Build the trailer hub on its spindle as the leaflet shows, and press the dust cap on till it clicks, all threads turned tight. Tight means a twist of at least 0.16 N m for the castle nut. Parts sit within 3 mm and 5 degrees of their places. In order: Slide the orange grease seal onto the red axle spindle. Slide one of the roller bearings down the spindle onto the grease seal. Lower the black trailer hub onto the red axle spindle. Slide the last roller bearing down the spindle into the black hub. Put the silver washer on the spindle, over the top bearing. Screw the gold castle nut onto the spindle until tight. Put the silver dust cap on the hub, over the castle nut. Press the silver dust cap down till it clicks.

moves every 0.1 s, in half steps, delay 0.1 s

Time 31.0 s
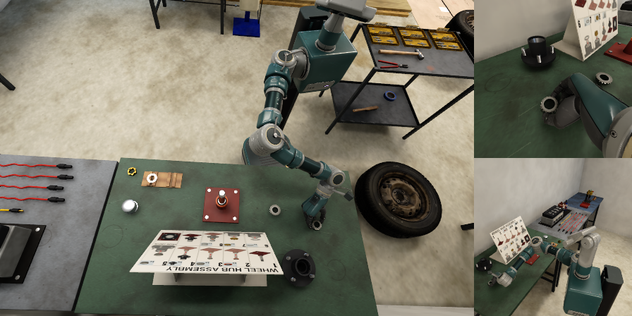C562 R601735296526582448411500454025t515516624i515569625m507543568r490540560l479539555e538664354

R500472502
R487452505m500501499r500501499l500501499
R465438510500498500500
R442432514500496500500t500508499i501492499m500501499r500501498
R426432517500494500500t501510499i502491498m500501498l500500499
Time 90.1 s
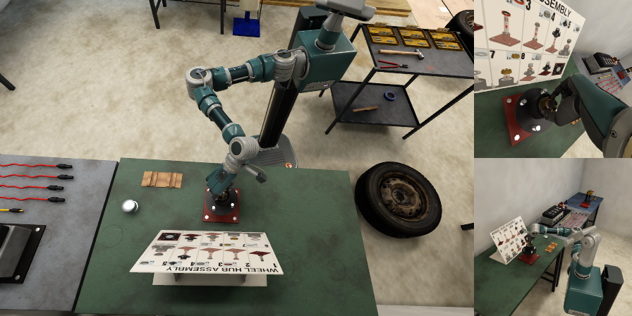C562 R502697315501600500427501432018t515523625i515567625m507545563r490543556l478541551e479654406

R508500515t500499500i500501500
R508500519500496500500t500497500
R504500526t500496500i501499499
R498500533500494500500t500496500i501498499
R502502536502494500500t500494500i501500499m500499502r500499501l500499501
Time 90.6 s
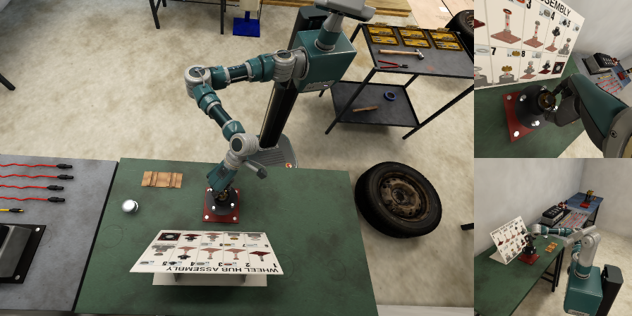C562 R501697319500600499428500430024t515521624i515576626m507545563r490543556l478541551e477654411

R514500534502494500500t500496500m500499505r500499502l501497503
R527500527t500498500i500499500m500498507r500498506l500499504
R533500517500494500500m500499507r500499504l500499503
R536498504500494500500i501495500m499500506r500497504l500501504
R537498491500494500500i502494500r500498503l501499504
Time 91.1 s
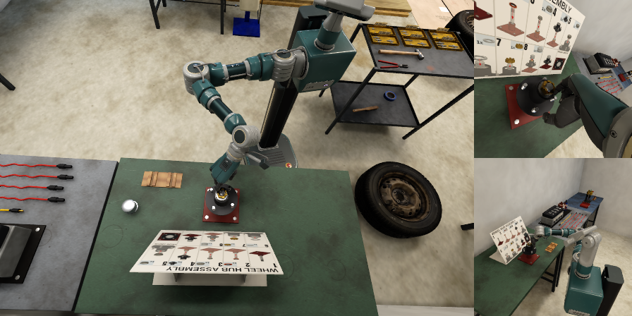C562 R505697326500600500430500429029t515517624i513579625m507543571r490540561l478540555e476654413

R533498476500492500500i503493500m500500503r500499503
R528500463500490500500m500500502r500500502l501499503
R510504456500490500500i501505501
R489506463i500510501r500501501
R472502478502494500500i499511501r500501501
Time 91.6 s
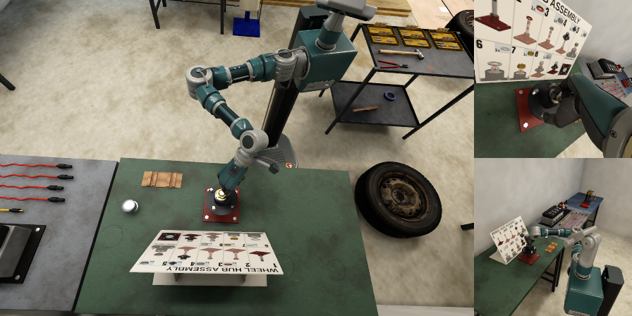C562 R511697317500600500434500425022t515518625i517567624m506543574r490539564l479539559e479654407

R465500492502494500500i499512501
R464498506500496500500i498510501r500501501
R467498518498496500500
R478498528i498501500
R489498531500496500500i499497500
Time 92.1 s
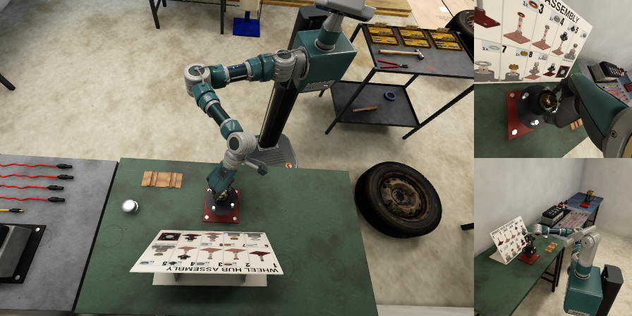C562 R501698319500600500437500422029t515518625i515581626m506543574r491540566l479539560e476654413

R501498531500496500500i500496500
R511498530500494500500i500496500e494508526
R522500526i501495500e497508515
R528498516500496500500i501495499e499504502
R533498502500494500500i501495499
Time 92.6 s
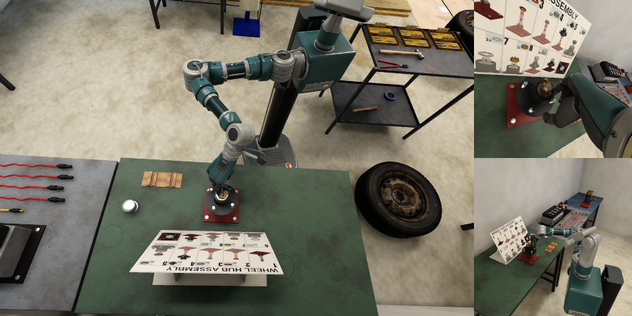C562 R503698326500600500440500420029t515517624i513579626m506543574r491541566l479539560e475655418

R537498491i502494499
R535496475500492500500
R526500463500492500500i502501501
R505504462500494500500i501506502
R486504466500494500500i500509502
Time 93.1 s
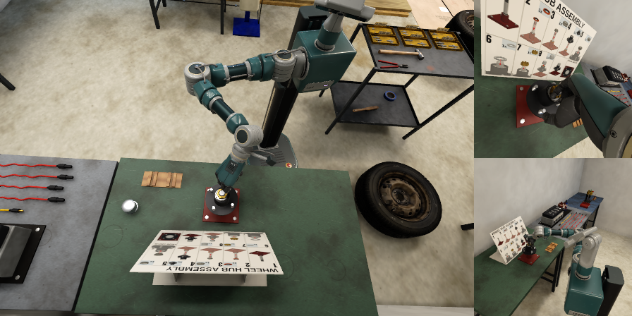C562 R510697320500600500444500417022t515517625i517566624m506543574r491541566l479539560e477655411

R472502478i499511502
R465502490500496500500i499512502
R462500505500496500500i498511501
R465498516i498506500
R473498527500498500500i498501499
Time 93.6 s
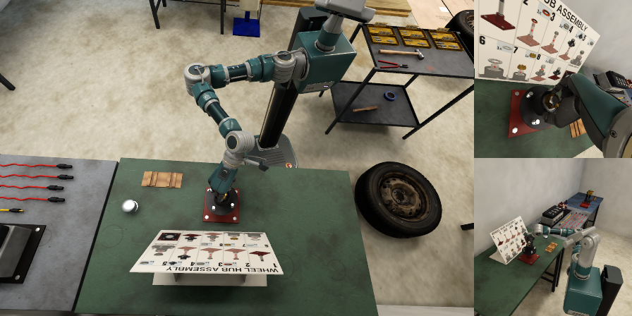C562 R502698318500600500447500415030t515518625i516582626m506543574r491541566l479539560e476655415

R487498532500496500500i498497499
R501498531500496500500i499495500
R511498530500496500500i500495500
R522500524500496500500i501495500
R530498515500496500500i501495500
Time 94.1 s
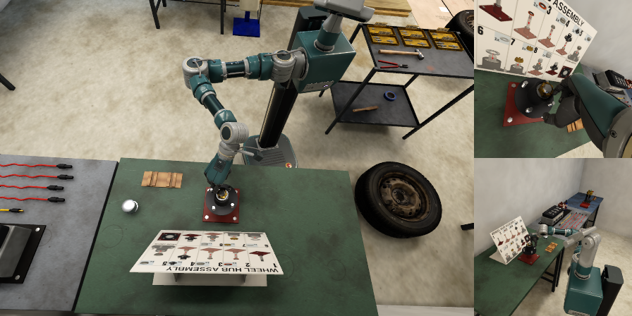C562 R502698326500600500450500413028t515517624i514578626m506543574r491541566l479539560e474655422

R533498502500494500500i502496500
R537498489500492500500i502495500
R533500476500492500500i502499500
R521502466500494500500i502504500
R501502463500496500500i501508501
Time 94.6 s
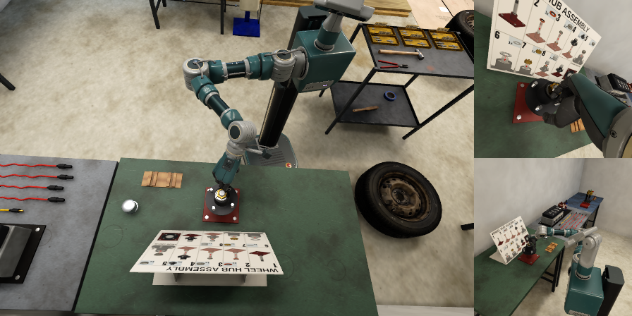C562 R509697323500600500454500411022t515517625i516566624m506543574r491541566l479539560e475655417

R486502466500496500500i500511501
R472502478500496500500i499514502
R462500488500496500500i498514501
R460498503500498500500i498510501
R468498512500498500500i498503500
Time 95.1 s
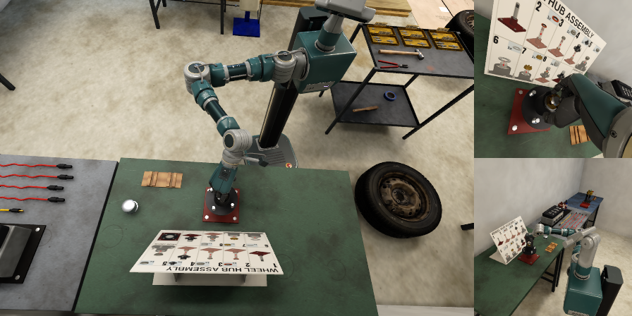C562 R503698317501600500458501409030t515518625i516582626m506543574r491541566l479539560e475655416

R483498496500496500500i498499500
R496498476i499495500
R503500477500498502500i500494500
hold
R500498502
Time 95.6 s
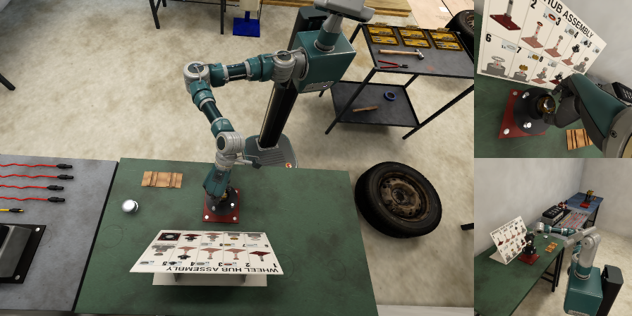C562 R501698315500600501460501408029t514516625i515577626m506543574r491541566l479539560e476655414

Rt501502500
Rt501503500
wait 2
R506498509
R512500516t501504499
R513500520
